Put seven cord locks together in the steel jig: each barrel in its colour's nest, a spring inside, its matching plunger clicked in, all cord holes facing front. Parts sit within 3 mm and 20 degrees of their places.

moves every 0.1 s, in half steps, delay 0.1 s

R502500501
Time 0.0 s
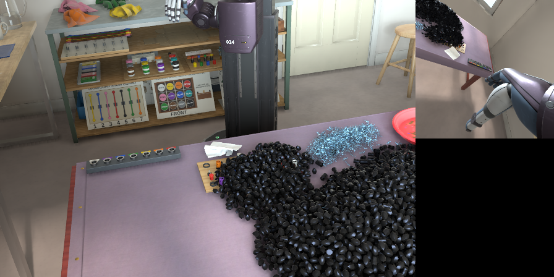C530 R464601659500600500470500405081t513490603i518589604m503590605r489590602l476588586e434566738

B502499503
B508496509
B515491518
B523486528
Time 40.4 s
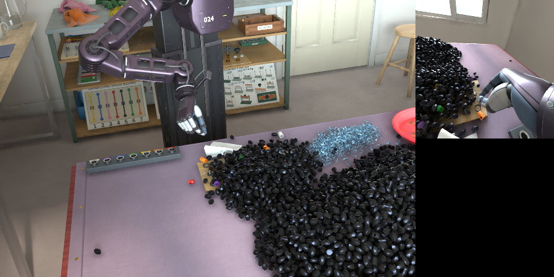C530 R482659537550583474456499410002t513529604i513550604m505537562r492533555l482533550e406605566

R497536503498510495500e498538530
R499530502
R502518501
hold
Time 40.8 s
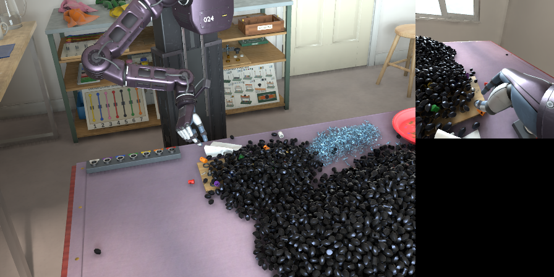C530 R481664537551581471452499412009t513524605i513554605m505537562r492534555l482533550e406611570

hold
hold
hold
hold
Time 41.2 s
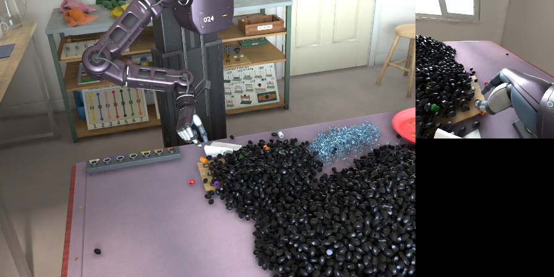C530 R481665537551581471452499412009t513524605i513554605m505537562r492534555l482533550e406611570

hold
hold
hold
hold
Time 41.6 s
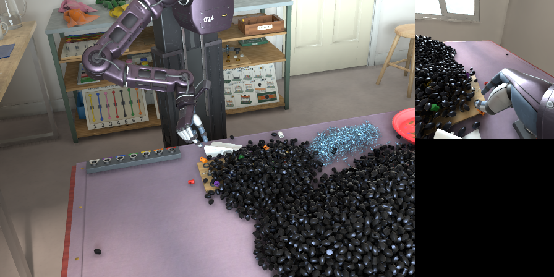C530 R481665537551581471452499412009t513524605i513554605m505537562r492534555l482533550e406611570

hold
hold
hold
hold
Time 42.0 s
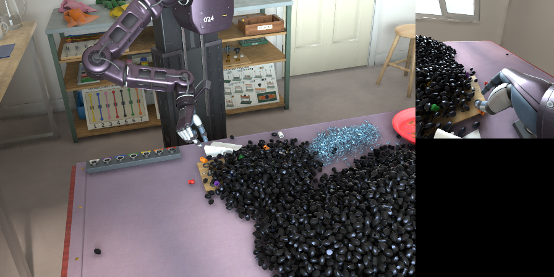C530 R481665537551581471452499412009t513524605i513554605m505537562r492534555l482533550e406611570

hold
hold
hold
hold
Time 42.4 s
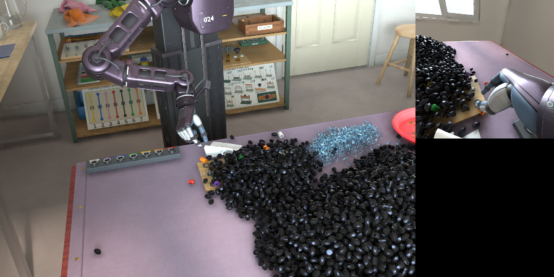C530 R481665537551581471452499412009t513524605i513554605m505537562r492534555l482533550e406611570

hold
hold
hold
hold
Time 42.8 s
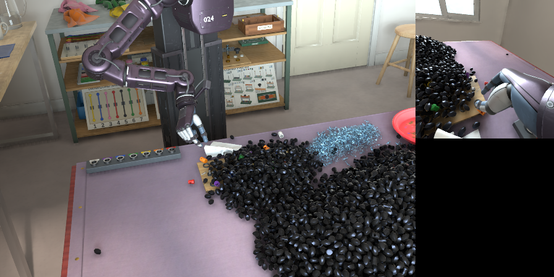C530 R481665537551581471452499412009t513524605i513554605m505537562r492534555l482533550e406611570

hold
hold
hold
hold
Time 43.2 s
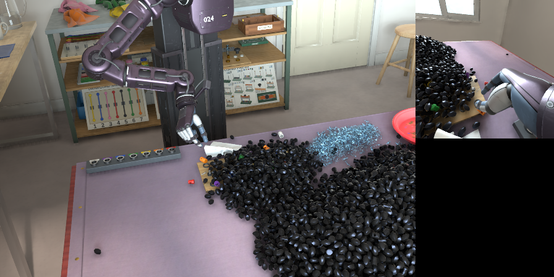C530 R481665537551581471452499412009t513524605i513554605m505537562r492534555l482533550e406611570

hold
hold
hold
hold
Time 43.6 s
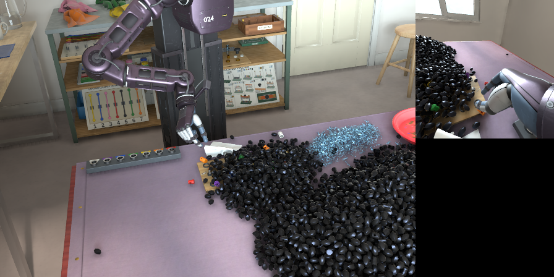C530 R481665537551581471452499412009t513524605i513554605m505537562r492534555l482533550e406611570

hold
hold
hold
hold
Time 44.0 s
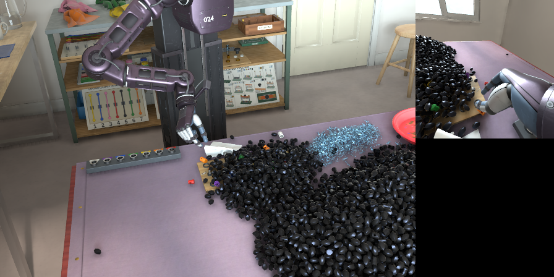C530 R481665537551581471452499412009t513524605i513554605m505537562r492534555l482533550e406611570

hold
hold
hold
hold
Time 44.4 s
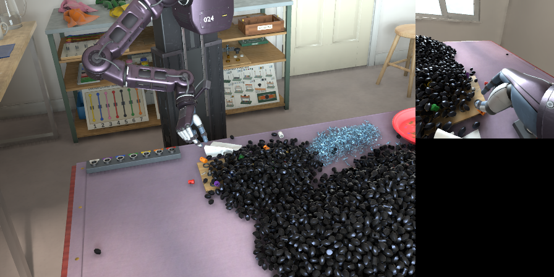C530 R481665537551581471452499412009t513524605i513554605m505537562r492534555l482533550e406611570

hold
hold
hold
hold
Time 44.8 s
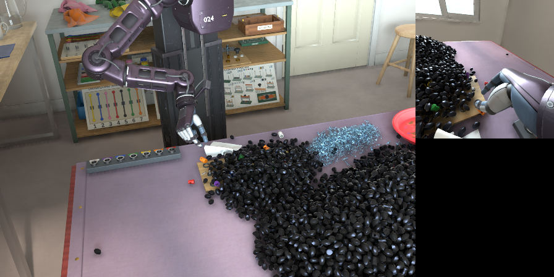C530 R481665537551581471452499412009t513524605i513554605m505537562r492534555l482533550e406611570

hold
hold
hold
hold
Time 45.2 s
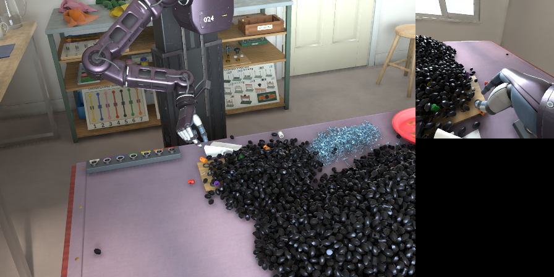C530 R481665537551581471452499412009t513524605i513554605m505537562r492534555l482533550e406611570

hold
hold
hold
hold
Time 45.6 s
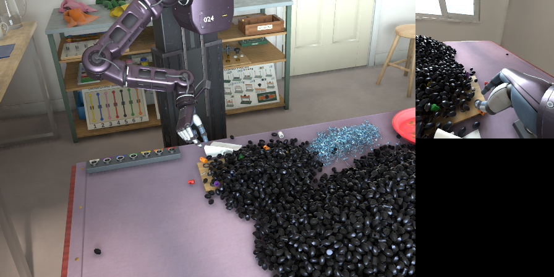C530 R481665537551581471452499412009t513524605i513554605m505537562r492534555l482533550e406611570

hold
hold
hold
hold
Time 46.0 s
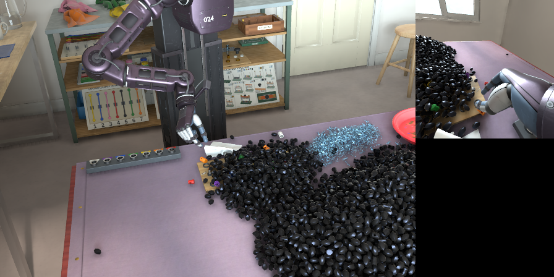C530 R481665537551581471452499412009t513524605i513554605m505537562r492534555l482533550e406611570

hold
hold
hold
hold
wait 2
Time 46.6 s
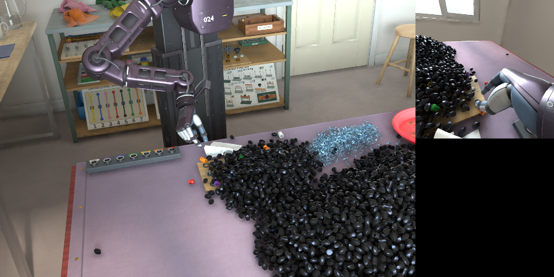C530 R481665537551581471452499412009t513524605i513554605m505537562r492534555l482533550e406611570

hold
hold
hold
hold
hold
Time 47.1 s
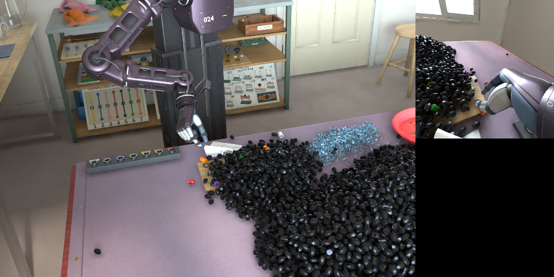C530 R481665537551581471452499412009t513524605i513554605m505537562r492534555l482533550e406611570

hold
hold
hold
hold
hold
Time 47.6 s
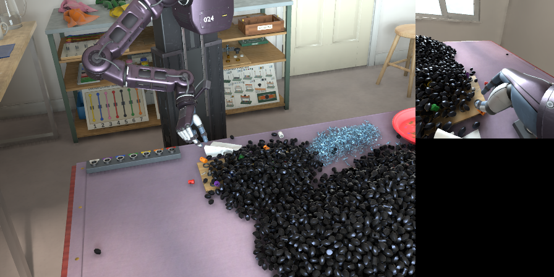C530 R481665537551581471452499412009t513524605i513554605m505537562r492534555l482533550e406611570

hold
hold
hold
hold
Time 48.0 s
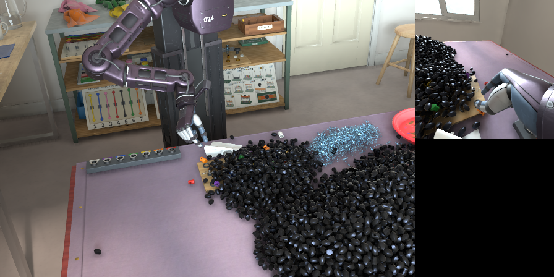C530 R481665537551581471452499412009t513524605i513554605m505537562r492534555l482533550e406611570

hold
hold
hold
hold
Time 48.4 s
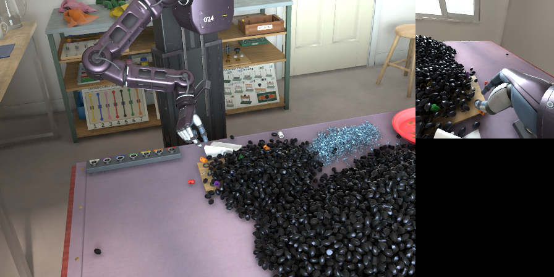C530 R481665537551581471452499412009t513524605i513554605m505537562r492534555l482533550e406611570

hold
hold
hold
hold
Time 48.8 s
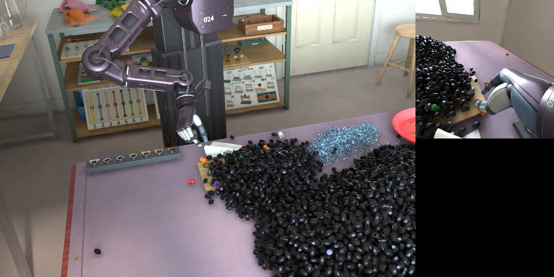C530 R481665537551581471452499412009t513524605i513554605m505537562r492534555l482533550e406611570

hold
hold
hold
hold
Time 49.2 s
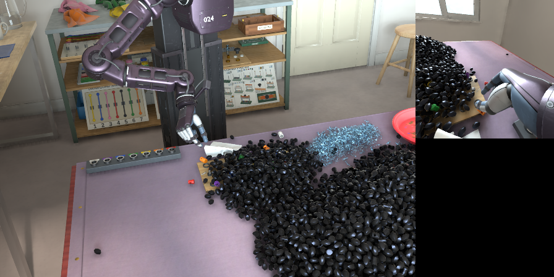C530 R481665537551581471452499412009t513524605i513554605m505537562r492534555l482533550e406611570

hold
hold
hold
hold
hold
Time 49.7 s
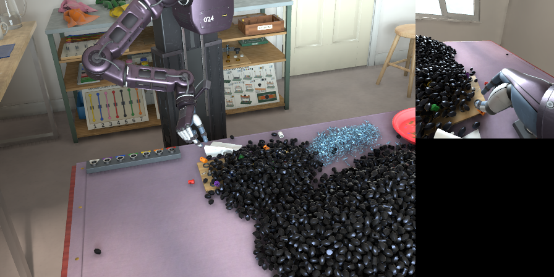C530 R481665537551581471452499412009t513524605i513554605m505537562r492534555l482533550e406611570

hold
hold
hold
hold
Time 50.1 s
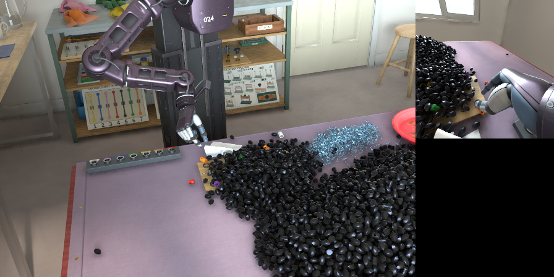C530 R481665537551581471452499412009t513524605i513554605m505537562r492534555l482533550e406611570

hold
hold
hold
hold
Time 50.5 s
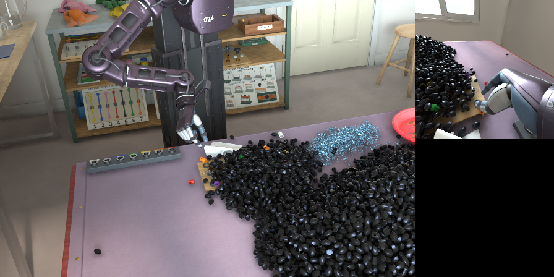C530 R481665537551581471452499412009t513524605i513554605m505537562r492534555l482533550e406611570

hold
hold
hold
hold
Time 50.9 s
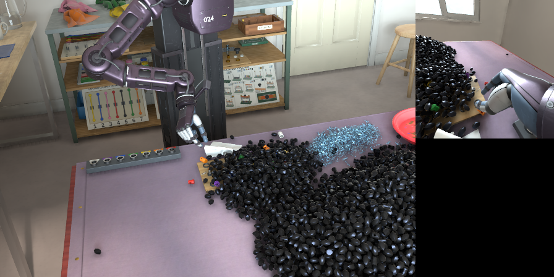C530 R481665537551581471452499412009t513524605i513554605m505537562r492534555l482533550e406611570

hold
hold
hold
hold
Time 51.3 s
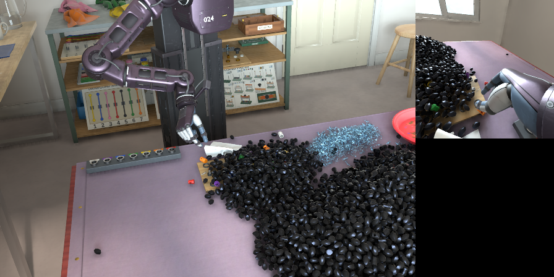C530 R481665537551581471452499412009t513524605i513554605m505537562r492534555l482533550e406611570

hold
hold
hold
Rt500498500i500503500
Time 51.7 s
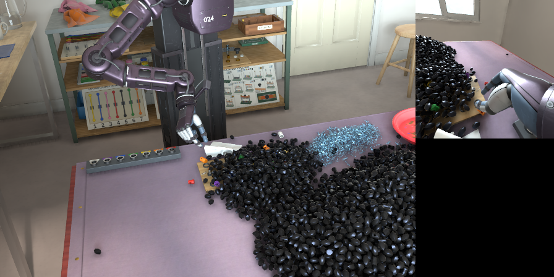C530 R481665537551581471452499412009t513524605i513554605m505537562r492534555l482533550e406611570

Rt500491502i499512502
Rt500478501i500524501
Rt500471499i500529498
Rt500474497i501523496
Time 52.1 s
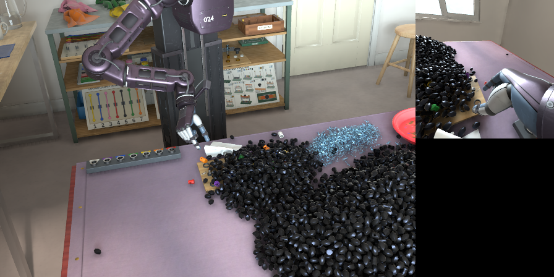C530 R481665537551581471452499412039t512506606i512576607m505537562r492534555l482533550e406611570

hold
Ri500505499
hold
hold
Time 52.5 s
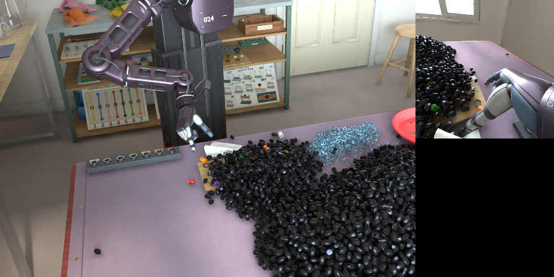C530 R481665537551581471452499412061t512490603i513590604m505537562r492534555l482533550e406611570

R499504502501504498500t501507501i500492501
R498512504501508498500t501512497i500488497e503518514
R500516504500510500500t500515491i500488494e503534528
R498516506500510500500t499513487i500488487e502542540
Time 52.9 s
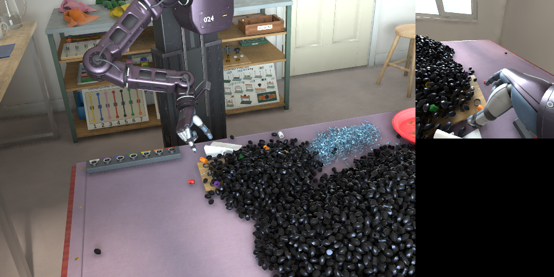C530 R481667538550581470448500414042t513502601i513577602m505537562r492534555l482533550e407614573

R498514504498510499500t500511489i501490490e502542546
R496516505498512499500t501511494i501490493e504544552
R496516505500512500500t501511498i501490498e507542551
R496514505500512500500t501510500i501491500e507536544
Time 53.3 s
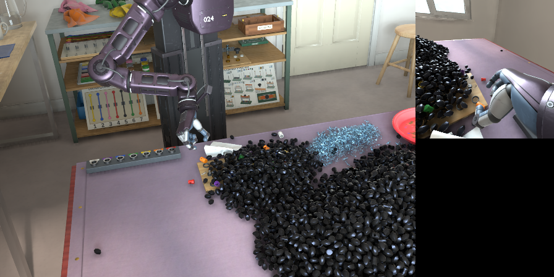C530 R480670538548581466442500419022t514516591i514564591m505537562r492534555l482533550e407623583

R498514504498510499500t500505498i501494498m500500499r500500499l501500499e509532541
R498516504498510499500t500498500i501496500m500500501r500500501l501500500e511530540
R498516504500510500500t500502500i500497500m500500501r500500501e513528536
R498516504500510500500t501507498i502487496m500500498r500500499l500500499e513524531
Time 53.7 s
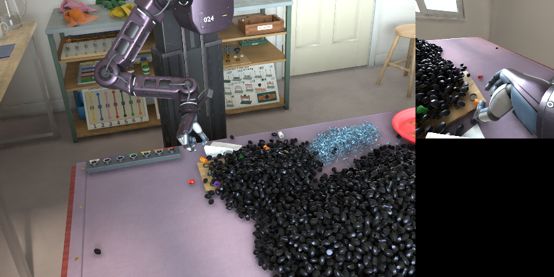C530 R479673539546580462436500423015t514519590i515557591m505537563r492534556l483533550e410629591

R498514504498512499500t500501500i500499500m500500499r500501500l499500500e513522530
R498514504498510499500t501504499i501496499r500500499l500501500e513520530
R499508502500506500500t500499501i499506502m500500501r500500501l500500501
R499504502i499503502m500500501
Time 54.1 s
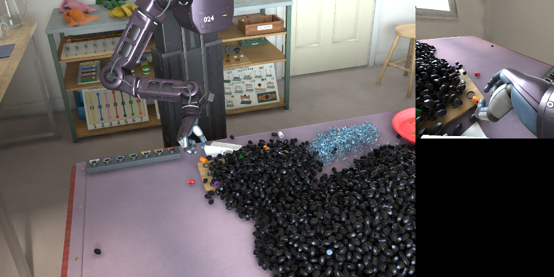C530 R478675539544580459432500427007t515524590i515552590m505537562r492534555l482533550e412633596

hold
R502500501
hold
hold
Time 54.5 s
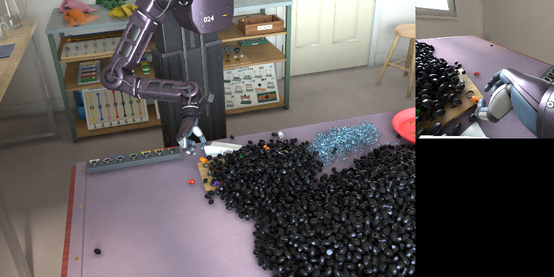C530 R478676539544580459431500427010t514523590i514555592m505537562r492534556l482533550e412633596

hold
R503500499
hold
hold
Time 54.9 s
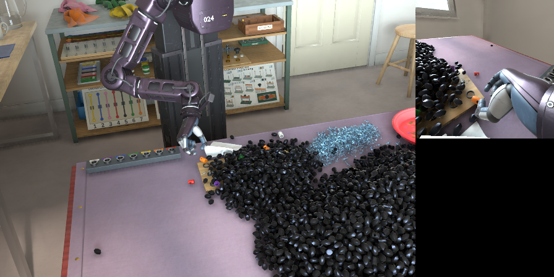C530 R478676539544580459431500427010t514523590i514555592m505537562r492534556l482533550e412633596

hold
hold
hold
hold
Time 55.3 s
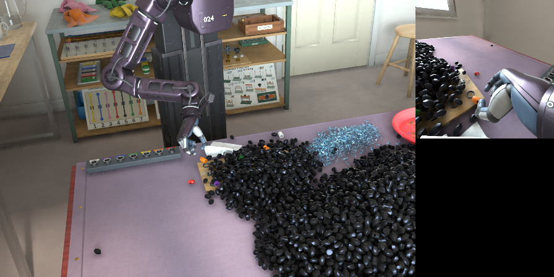C530 R479676539544580459431500427010t514523590i514555592m505537562r492534556l482533550e412633596

hold
hold
hold
hold
hold
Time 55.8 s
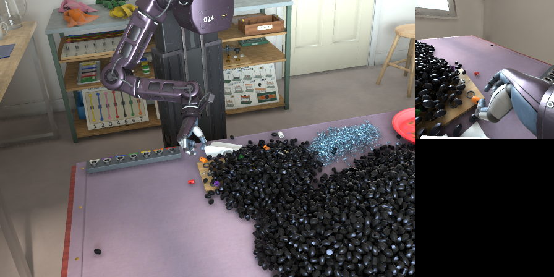C530 R478676539544580459431500427010t514523590i514555592m505537562r492534556l482533550e412633596

hold
hold
hold
hold
hold
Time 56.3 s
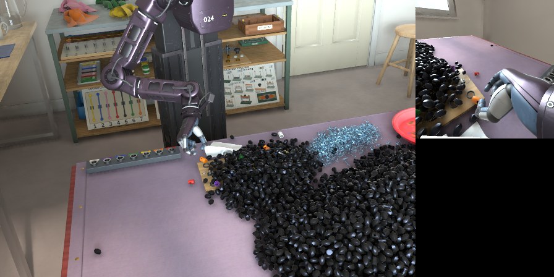C530 R478676539544580459431500427010t514523590i514555592m505537562r492534556l482533550e412633596

hold
hold
hold
hold
